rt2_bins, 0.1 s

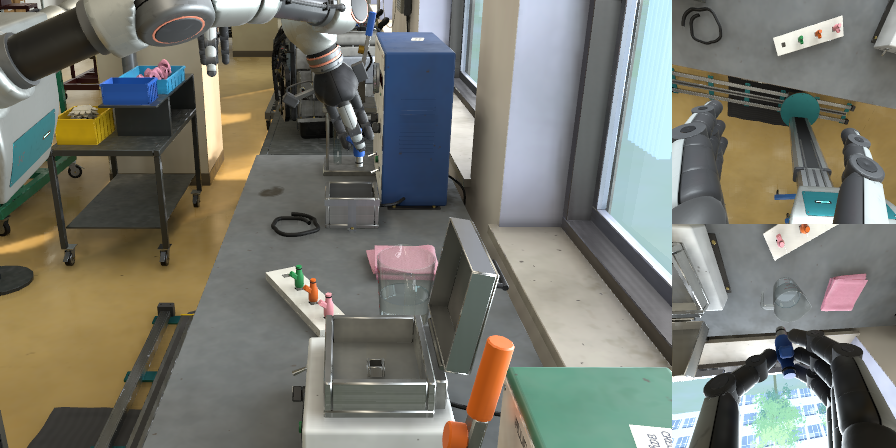R 698 -29 409, 38 10 -92, 0 99 10, 16, tips 0 -16 144, 23 14 146, 0 18 147, -23 14 146. L 434 213 515, 0 0 -100, 0 -100 0, 126, tips 0 76 145, 23 -74 147, 0 -74 147, -23 -74 147. Base. Camera 515 -1255 735, 11 92 -37, 99 -12 0

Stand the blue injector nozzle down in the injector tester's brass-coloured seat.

0 128 128 128 128 128 128 251 128 128 128 128 128 128 128 128 128 128 128 128 128 128 128 128 128 128 0 128 128 128 128 128 128 128 128 128 128 128 128 131 151 131
